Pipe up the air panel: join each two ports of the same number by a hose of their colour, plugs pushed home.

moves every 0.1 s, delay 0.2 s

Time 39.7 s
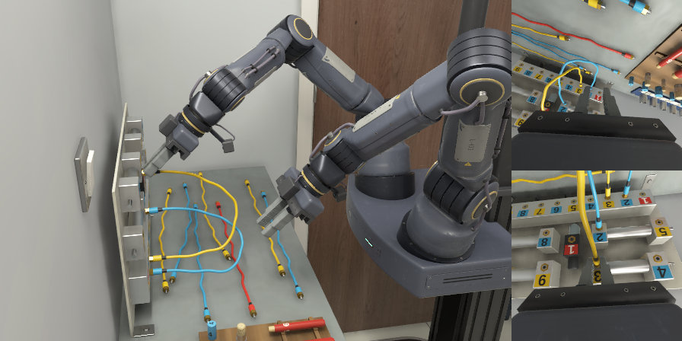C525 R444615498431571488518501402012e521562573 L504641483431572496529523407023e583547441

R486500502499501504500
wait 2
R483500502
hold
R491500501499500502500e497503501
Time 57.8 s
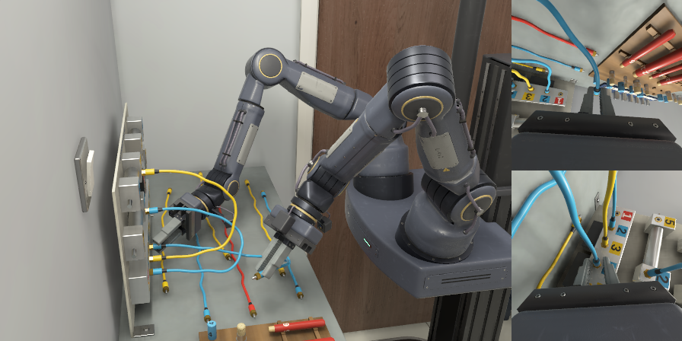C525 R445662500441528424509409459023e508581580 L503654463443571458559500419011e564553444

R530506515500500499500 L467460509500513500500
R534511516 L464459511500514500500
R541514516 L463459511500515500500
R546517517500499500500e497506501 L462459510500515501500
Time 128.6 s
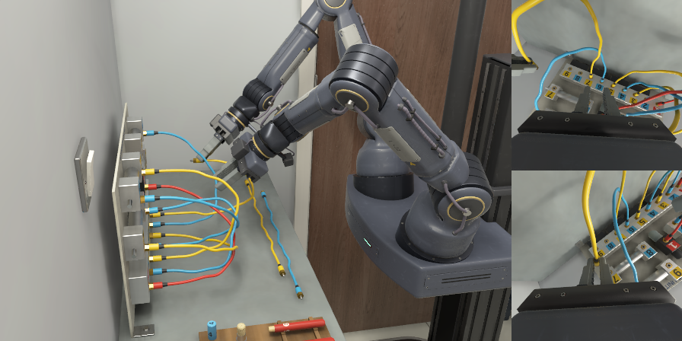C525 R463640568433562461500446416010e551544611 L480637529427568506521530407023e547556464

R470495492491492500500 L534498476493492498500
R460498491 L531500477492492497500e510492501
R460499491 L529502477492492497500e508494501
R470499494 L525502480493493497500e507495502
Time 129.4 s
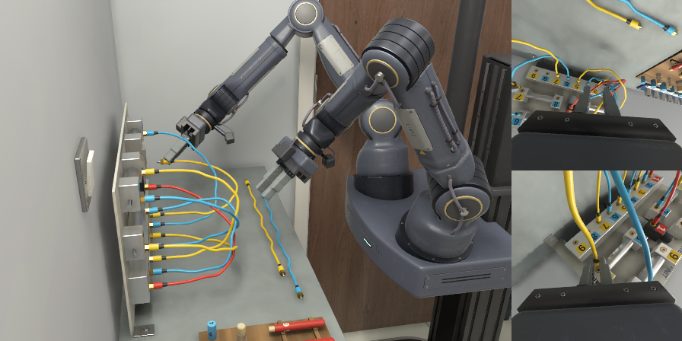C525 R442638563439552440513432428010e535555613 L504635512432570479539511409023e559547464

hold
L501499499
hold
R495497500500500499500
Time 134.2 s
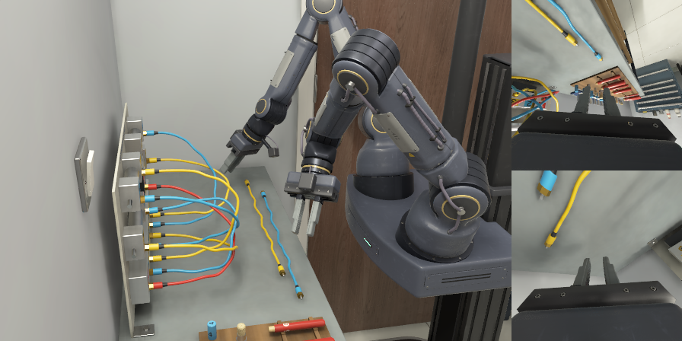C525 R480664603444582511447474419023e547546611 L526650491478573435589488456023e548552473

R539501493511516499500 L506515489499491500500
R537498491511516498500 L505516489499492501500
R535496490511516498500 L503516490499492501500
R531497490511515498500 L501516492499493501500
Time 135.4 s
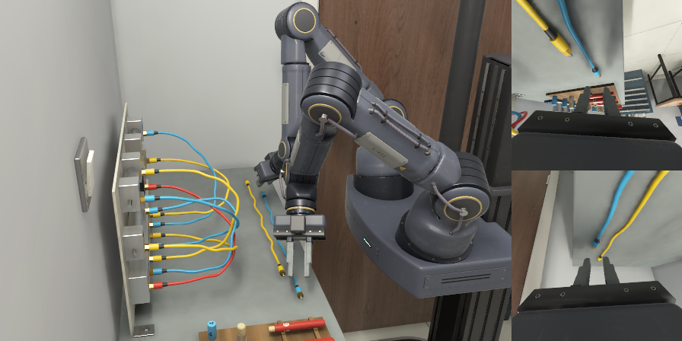C525 R506669595466570562412501452023e527555586 L523669481494570429598489481023e535566475

hold
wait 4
L501500501
hold
hold
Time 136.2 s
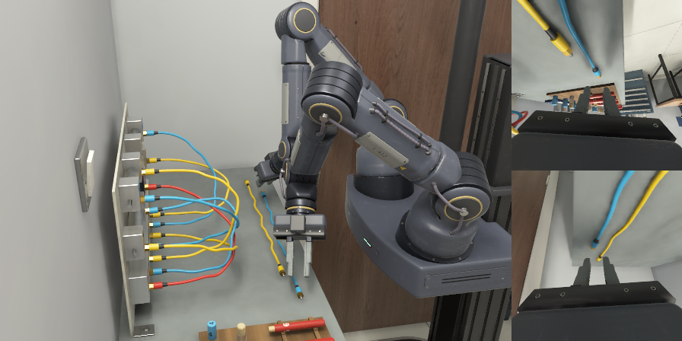C525 R506669595466571562413500451023e527555586 L523669481494570429598489481023e535566475

hold
R501511500 L501510500
R501522501 L501521501500501501500
R500523501 L501524501
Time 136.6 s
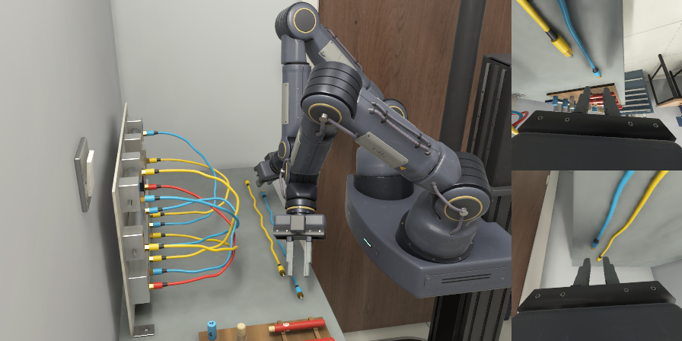C525 R506670595466571562413500451023e527555586 L523669481494570429598489481023e535566475

R501518500 L501518501
R502510499 L501510500
L501503500500500500500
R501501499499500500500
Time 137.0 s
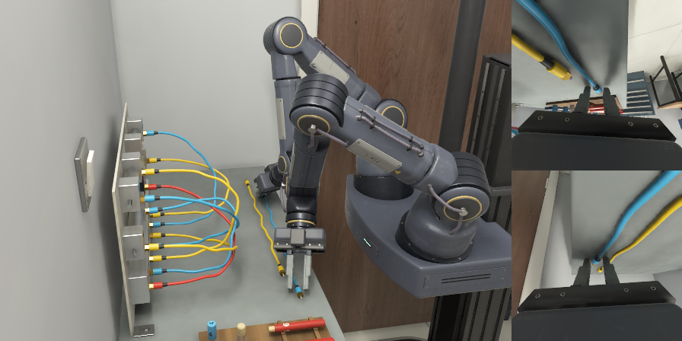C525 R506679595466570562413501452023e519563582 L523678482493570429597490480023e530573478

R501501499499500500477 L501500500500500500477
hold
hold
hold
hold
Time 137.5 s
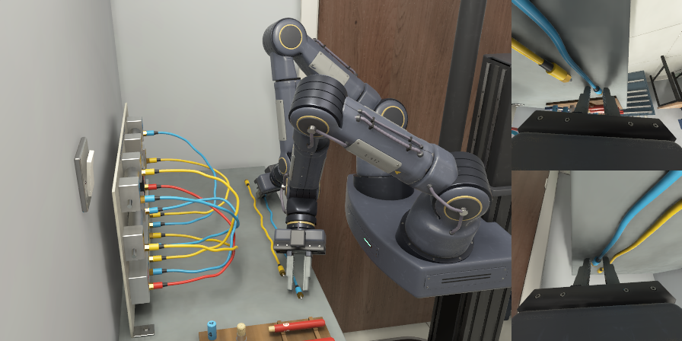C525 R506679595466570562412500452023e519563582 L524679482493570429598490480016e530573479

hold
hold
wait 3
R503490500 L503490500e504494493
R506478501 L507479501
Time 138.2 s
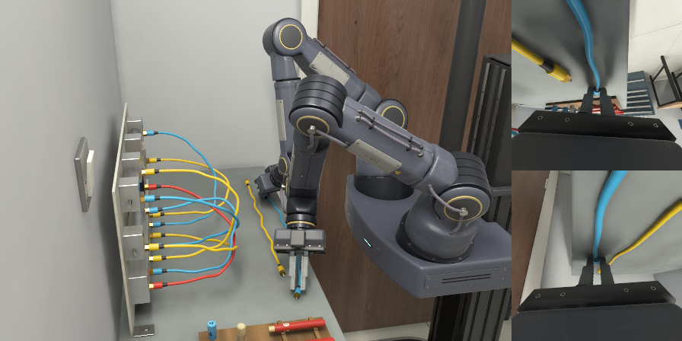C525 R506679595466570562412500452011e519563582 L524679482493570429598490480011e530573479

R513469502 L513471501500500500500
R517468502 L517469502
R514469500501496498500 L514471500502501499500
R509472496503492495500 L508475497503502499500
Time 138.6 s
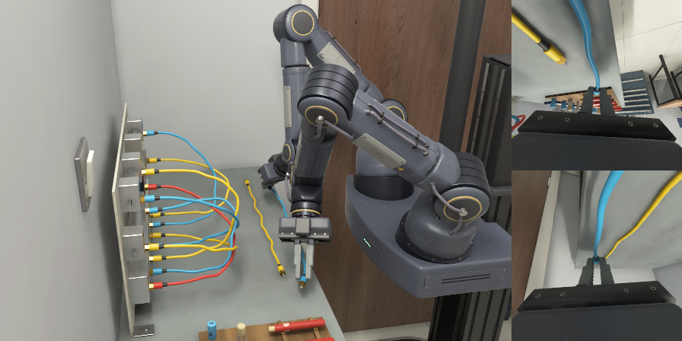C525 R509670596466571561413500451011e526556585 L527670482493570429597490480011e534568476

R504476490505488493500 L503480494504503499500
R499478485506486492500 L500483492504504499500
R495480482507485493500 L498487490503505500500e517489480
R493482480507484493500 L496491488503506500500e516491480
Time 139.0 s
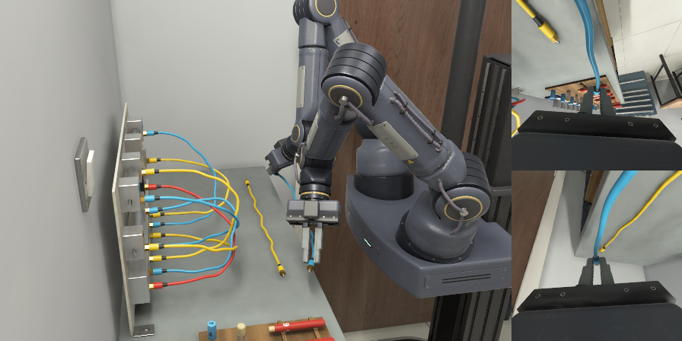C525 R512658593463571560421509440012e539546590 L530659481491574433596490476011e543558471

R491484476507484493500 L495493486503506500500
R490485475508485494500 L494495485503507501500
R489487473508484495500 L493497484503507502500
R487488470508484495500e494503490 L492499483503507502500
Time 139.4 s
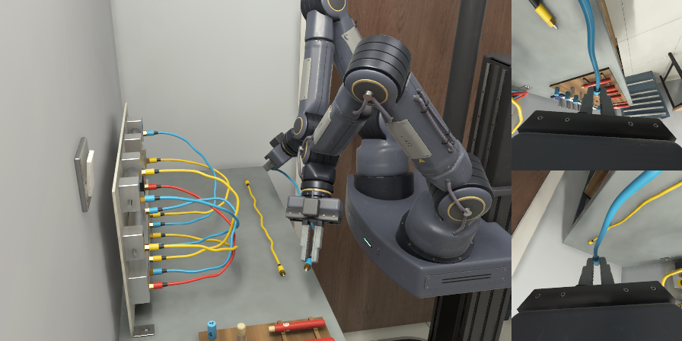C525 R509651583456569558438524425012e543543589 L528656476486577438594491467011e551553463

R485489469508484495500 L491499483503508502500
R483490468508483495500 L490500482503509502500
R483491467508483496500 L490500483503508502500
R482491466509484497500 L489501484502508502500
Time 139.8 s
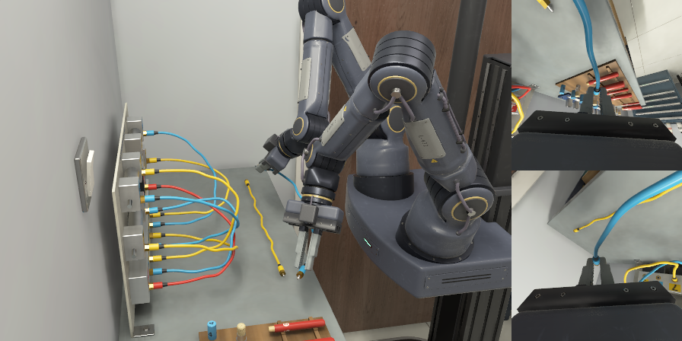C525 R501645569447566554463539416011e541544583 L523655467476580445589496454011e561549454

R480493467509484497500 L488501485502509502500
R478494467509483498500 L488501486502509502500
R477496468509483499500 L488501489502508502500
R477498470509484499500 L488500492502508502500
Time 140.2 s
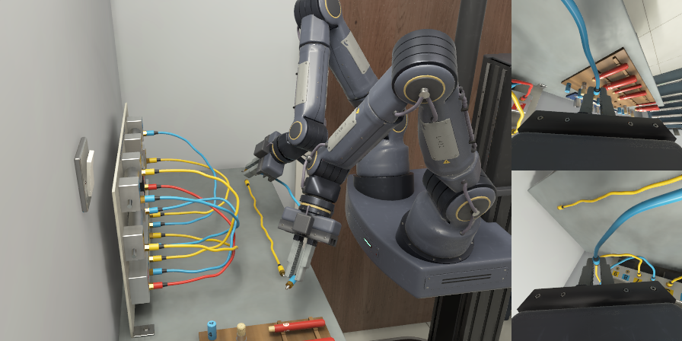C525 R494642555439562549483551416011e538546578 L518656461468581450583499445011e566549450

R476500473509484500500 L487500495501508502500
R475503476508484501500 L486500497501508503500
R473506481508485502500 L484500501501508503500
R473509488506488502500 L484499503501508502500
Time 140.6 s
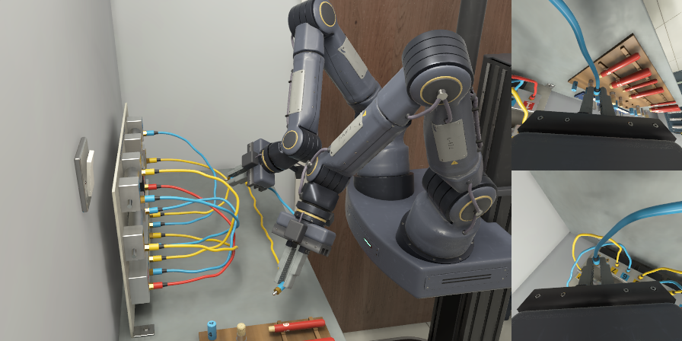C525 R483642543428556542504562422011e535550570 L513657457460581456576503435011e570548447

R472513499503493501500 L485499506500507502500
R471516509 L484499508500507503500
R470517513 L484499511501508503500
R470518513 L485499512501508502500
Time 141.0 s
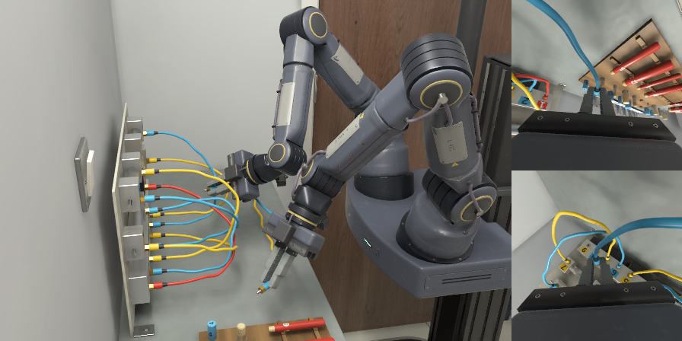C525 R469648540422552535513568428011e528557566 L504657459452579463567506426011e568550446

R470518513 L485498513501508502500
R471518513 L484498513501507503500
R471518513 L485499513502507503500
R471517513 L486499513502507503500
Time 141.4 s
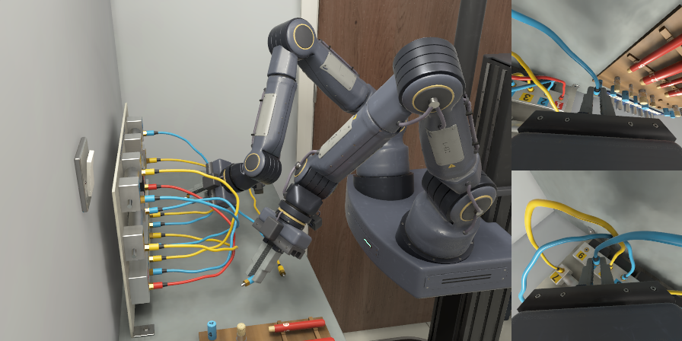C525 R456656545422552535513568428011e521563567 L497656464445578470558510419011e566551446

R477513511 L487498512502507503500
R485509507 L489499511502506502500
R493504503 L494499507501504501500
hold
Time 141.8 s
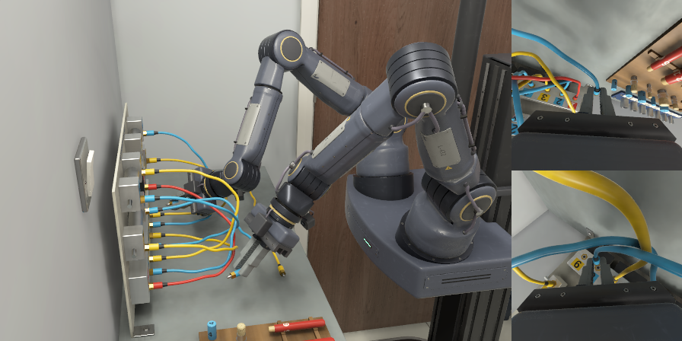C525 R446662549422552535513568428011e517568568 L492656469440577477550514415011e564552445

R501499501
hold
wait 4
R501500501
hold
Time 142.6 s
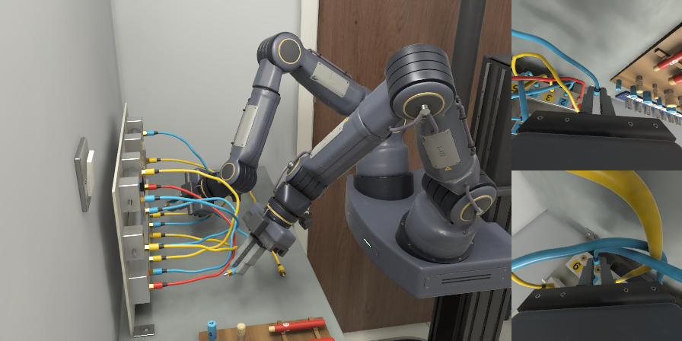C525 R445663549422552535513568428011e516569568 L491656470439577479548514414011e563553445

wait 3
R490497497500499500500
R480495494500499499500e494507502
R481496495
R487498497
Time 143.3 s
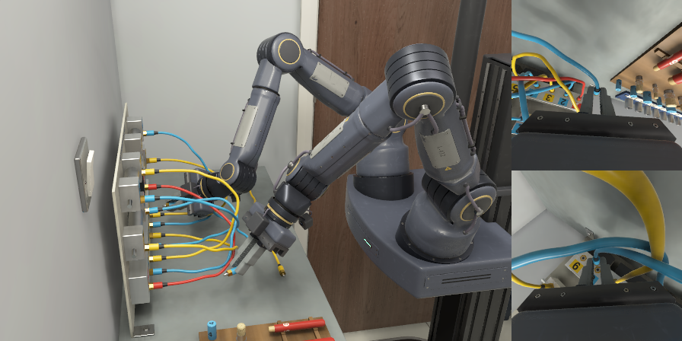C525 R443663549422552535514568428011e516570568 L491656470439577479548514414011e563553445

R490499498500499501500
R488498498500498501500
R486498499500498502500
R483497498500498503500
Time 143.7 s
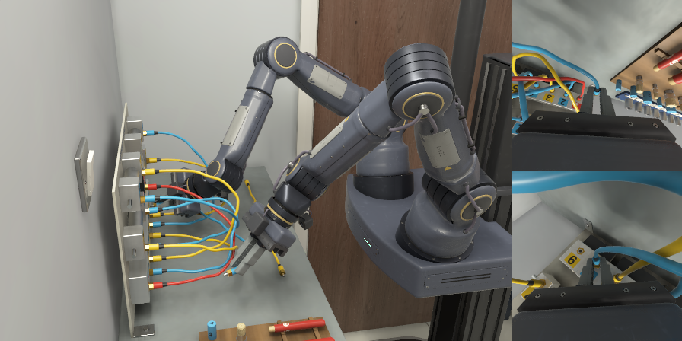C525 R436662547422553534514568428011e514572568 L491656470439577479548514414011e563553445

R484497499
R487497499
hold
hold
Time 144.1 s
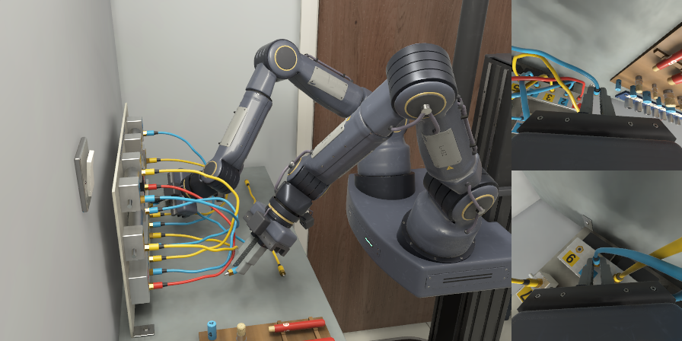C525 R435662547422552534515568429011e513574568 L491656470439576479548515414011e563553445

R494498500500499501500
R499499501500500500510
R501499501500500500506
hold
hold
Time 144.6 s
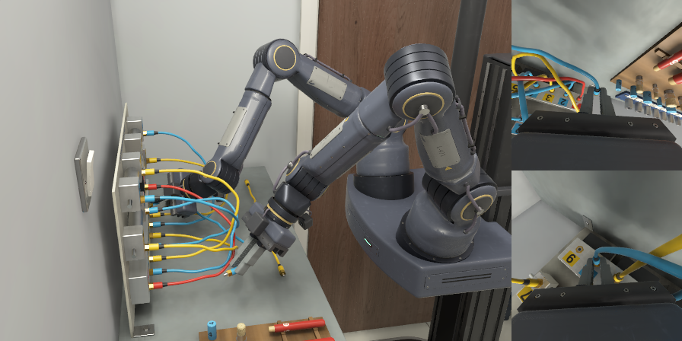C525 R435662547423553535514568428013e513573568 L490656470439577479548514414011e563553445

hold
R503499501
R506499502500500500483
hold
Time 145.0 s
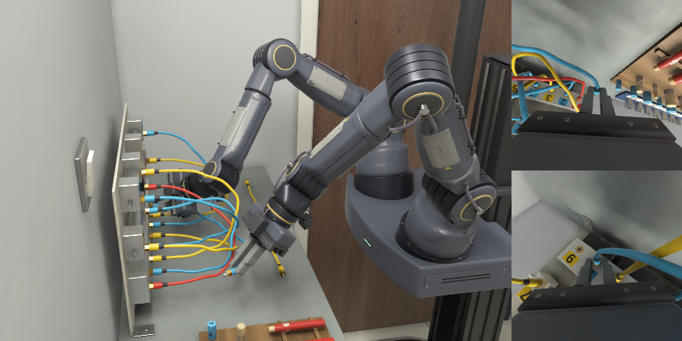C525 R435662547422553535514568428017e513573568 L491656470439577479548514414011e563553445

hold
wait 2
R501499501500499500500
R498499500500499501500
R494498500
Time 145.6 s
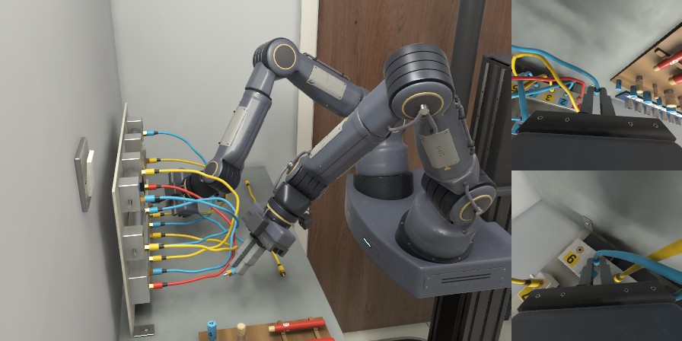C525 R435662547422552534514568428011e514573568 L491656470439577479548514414011e563553445

R491498499500499502500
R490498499
hold
hold
